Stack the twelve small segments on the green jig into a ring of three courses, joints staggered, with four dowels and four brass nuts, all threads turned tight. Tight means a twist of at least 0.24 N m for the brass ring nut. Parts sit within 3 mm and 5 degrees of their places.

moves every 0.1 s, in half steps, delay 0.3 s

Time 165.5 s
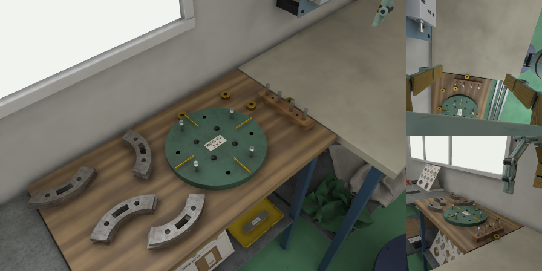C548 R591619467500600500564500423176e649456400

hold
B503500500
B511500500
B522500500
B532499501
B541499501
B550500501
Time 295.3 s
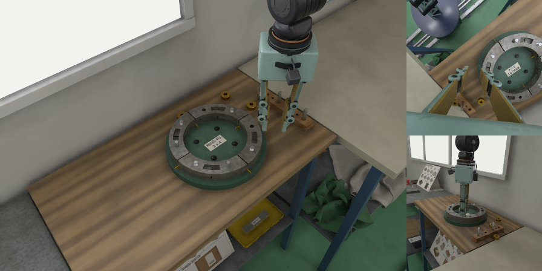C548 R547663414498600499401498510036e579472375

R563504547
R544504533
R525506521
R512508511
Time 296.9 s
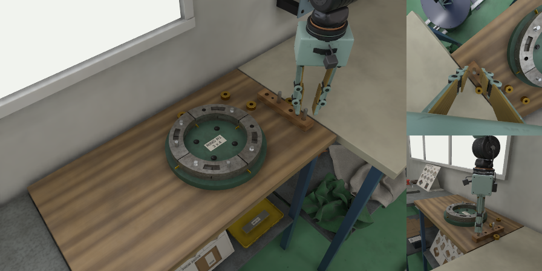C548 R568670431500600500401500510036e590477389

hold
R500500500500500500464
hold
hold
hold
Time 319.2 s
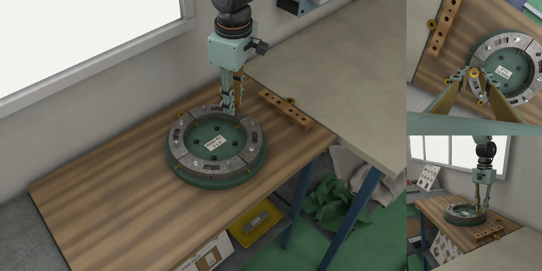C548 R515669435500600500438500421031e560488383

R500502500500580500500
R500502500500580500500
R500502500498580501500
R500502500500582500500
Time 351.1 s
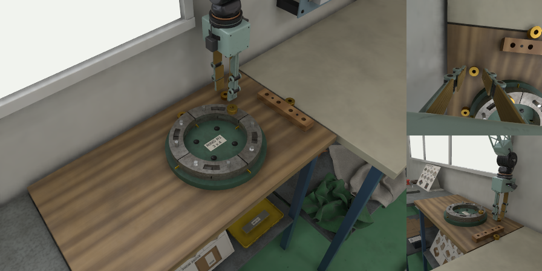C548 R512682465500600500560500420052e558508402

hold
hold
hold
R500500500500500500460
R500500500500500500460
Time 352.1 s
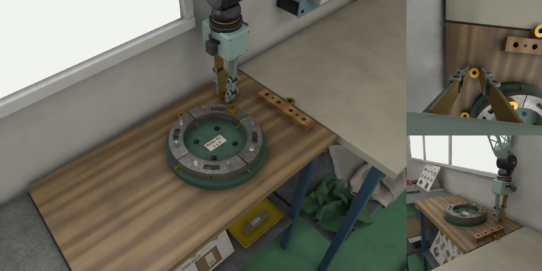C548 R512683465500600500560500420031e558509403

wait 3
R500488500
R500472500
R500444500
R499426498
R490422488499496498500
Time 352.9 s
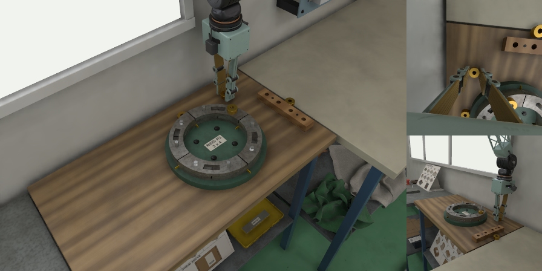C548 R512681465500600500560500420030e559508402

R477434474499490498500
R460460452499480498500
R448482434499468498500
R440496427499448498500
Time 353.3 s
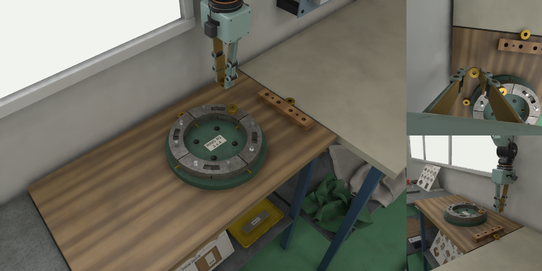C548 R509665462499600501562501422030e561498395

R440500427497432499500
R446500435496424501500
R453500441496422501500
R456500447497420503500
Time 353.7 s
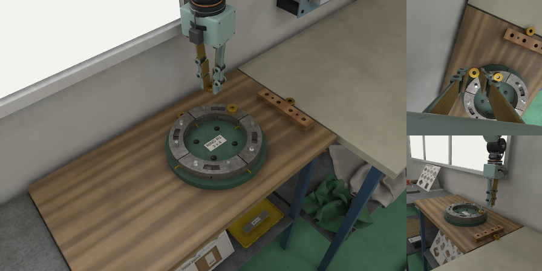C548 R497663447501600501587500450030e554495385

R457500450499420503500
R459500450498420501500
R461500449498422501500
R465502456498432501500
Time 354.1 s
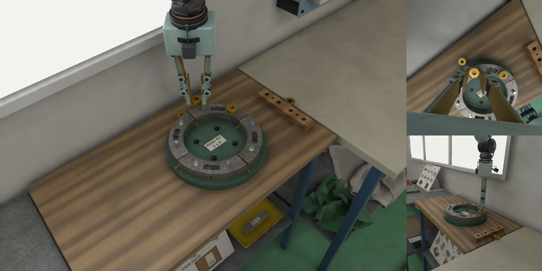C548 R487663435500600501600500509030e548494378

R470504465498446501500
R480512477498464501500
R490520486499480503500
R496518495499490503500
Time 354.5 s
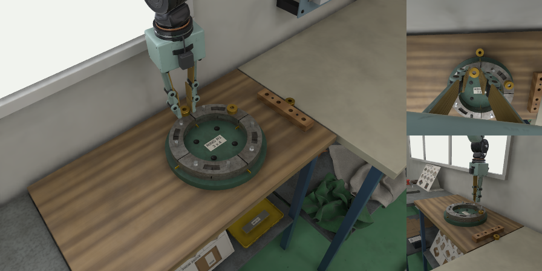C548 R479663425501600501582499557030e543495373

R499512498
hold
hold
hold
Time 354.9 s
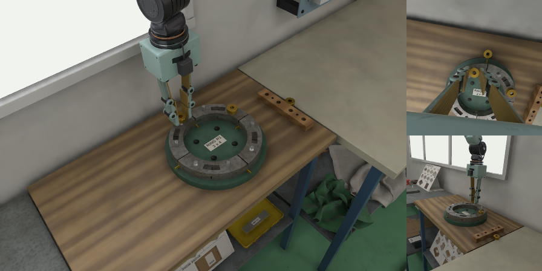C548 R478667424500600500576500565030e541496373

R500504500
R500512500
R498512501
R500508500
hold
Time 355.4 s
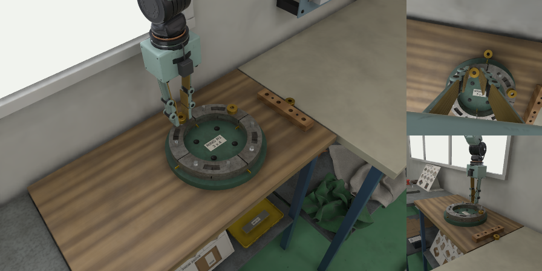C548 R478668424500600500576500565030e541497373

hold
R500504500500524500500
R500504500500548500500
R500504500500566500500
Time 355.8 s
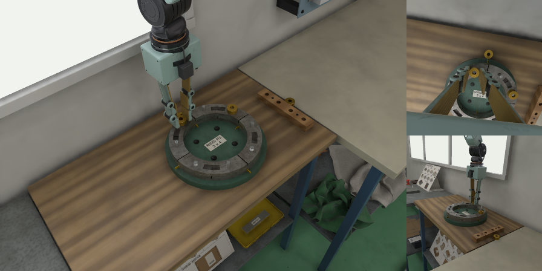C548 R478669424500600500576500565030e540498374

R500504500500576500500
R500504500500582500500
R500504500500582500500
R500504500500582500500
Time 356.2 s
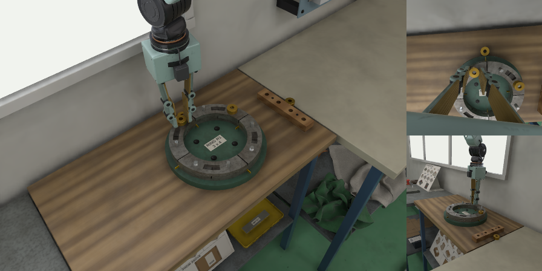C548 R478669424500600500595500531030e540498374

R500504500500582500500
R500504500500582500500
R500504500500580500500
R500502500500580500500
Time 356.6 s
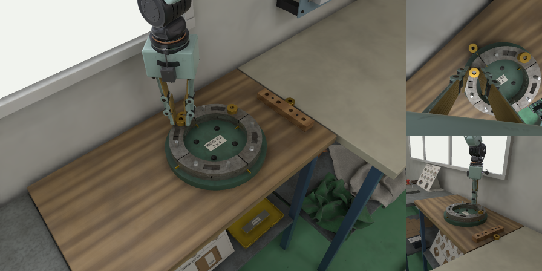C548 R478669424500600500596500471030e540498373

R500502500500582500500
R500502500500582500500
R500502500500582500500
R500502500500582500500
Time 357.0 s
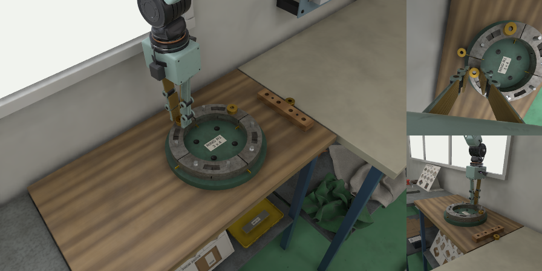C548 R478669424500600500562500421030e540498374

R500502500500580500500
R500502500500580500500
R500502500500580500500
R500502500500582500500
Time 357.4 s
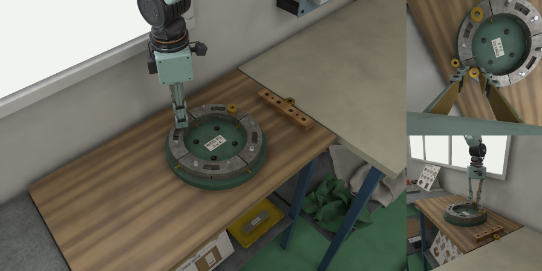C548 R478669424500600500504500400030e540498374

R500502500500582500500
R500502500500580500500
R500502500500580500500
R500502500500580500500
